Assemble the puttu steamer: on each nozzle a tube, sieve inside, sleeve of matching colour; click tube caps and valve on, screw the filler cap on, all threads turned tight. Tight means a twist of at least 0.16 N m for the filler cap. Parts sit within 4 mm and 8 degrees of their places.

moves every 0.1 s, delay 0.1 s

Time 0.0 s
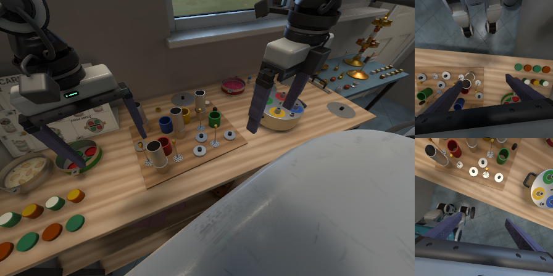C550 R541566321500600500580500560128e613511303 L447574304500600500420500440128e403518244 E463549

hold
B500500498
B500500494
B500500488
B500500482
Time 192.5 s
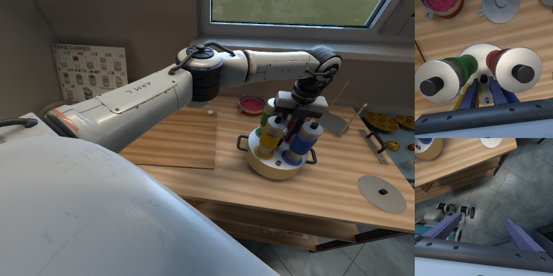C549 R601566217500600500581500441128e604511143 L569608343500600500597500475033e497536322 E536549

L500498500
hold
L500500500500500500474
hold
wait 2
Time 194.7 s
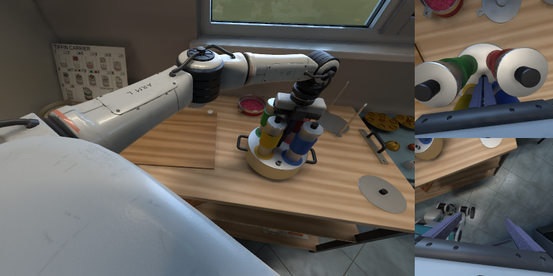C549 R601566217500600500581500441128e603511143 L569606343500600500597500475003e497535322 E536549

L500450500502500491500
L501457500503500485500
L501458501503500483500
L499456502502500485500
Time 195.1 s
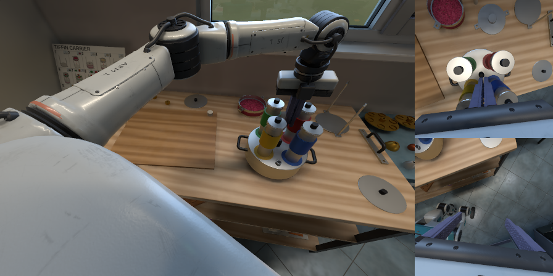C549 R601566217500600500581500441128e604511143 L570586343519598504595482475003e483526330 E536549

L494456507502500491500
L487460514503499496540
L479472523504497498540
L471485531505496499540
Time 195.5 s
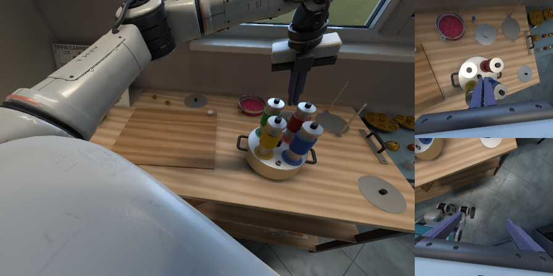C549 R601566217500600500581500441128e604511143 L564569350529595510593474475003e472520334 E536549

L465499537506496499540
L463509540508496498540
L464518540508495498528
L465522539507495499500
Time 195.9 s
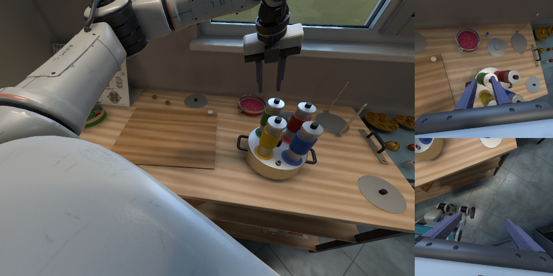C549 R601566217500600500581500441128e604511143 L550570365530593521594474478043e460521336 E536549

L465525537507495499500
L465526536507496500500
L465528536506496504500
L465530536505496509500e493505500
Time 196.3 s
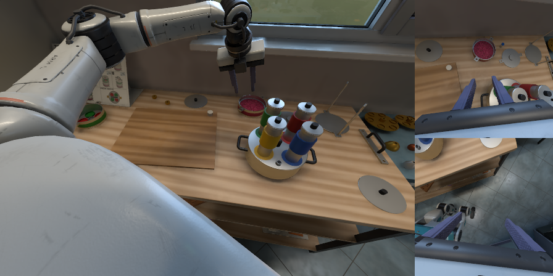C549 R601566217500600500581500441128e604511143 L533583383527590533596477483048e444529338 E536549

L466531536505496513500
L466531535505496515500
L467534533505497512500
L470536532506498507500
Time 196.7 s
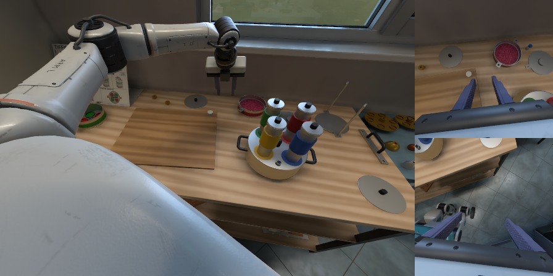C549 R601566217500600500581500441128e604511143 L518598399508591541599497487048e446532338 E536549

L472539530507498503500
L475541526506498500500
L481542520505498499500
L487539514504499499500
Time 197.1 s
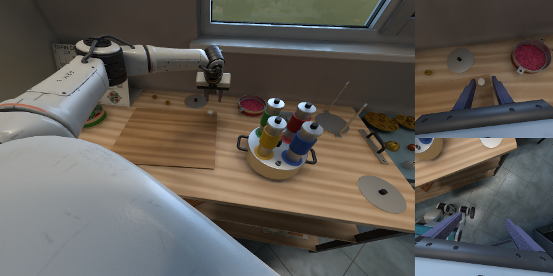C549 R601566217500600500581500441128e604511143 L508613409505588548599500490048e443538338 E536549

L494530507
L499519502
L501508500
L500502499
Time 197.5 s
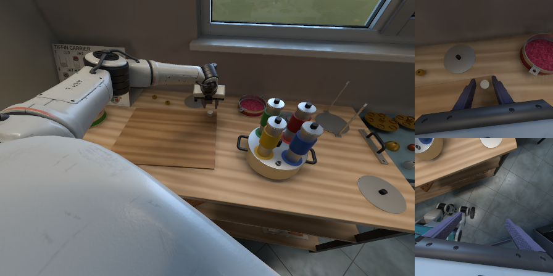C549 R601566217500600500581500441128e604511143 L506625412505587550599500490048e443544338 E536549

hold
hold
hold
L500510500
L500521499
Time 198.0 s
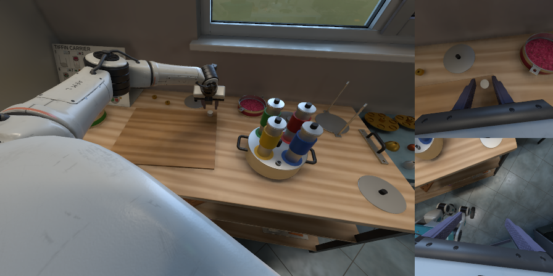C549 R601566217500600500581500441128e604511143 L506625412505587550599500490048e444545338 E536549

L500522499e507507500
L500516500
L500508500
hold
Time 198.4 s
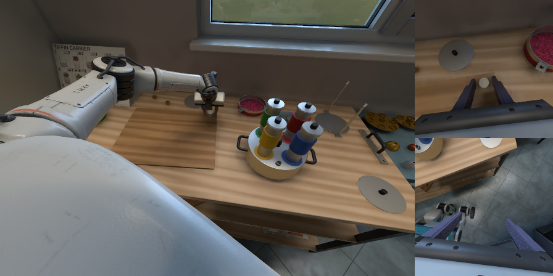C549 R601566217500600500580500441128e604511143 L506634412505587550600500490048e446548337 E536549

hold
L500500500500500500471
hold
hold
hold
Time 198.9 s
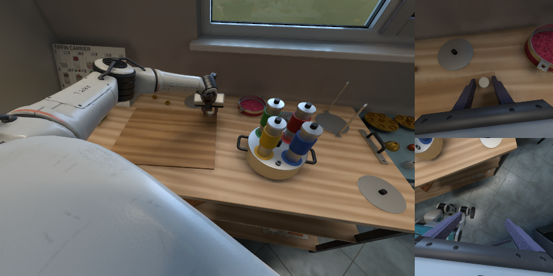C549 R601566217500600500581500441128e604511143 L506634412505587550599500490030e446548337 E536549

hold
hold
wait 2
L500491500
L501480499
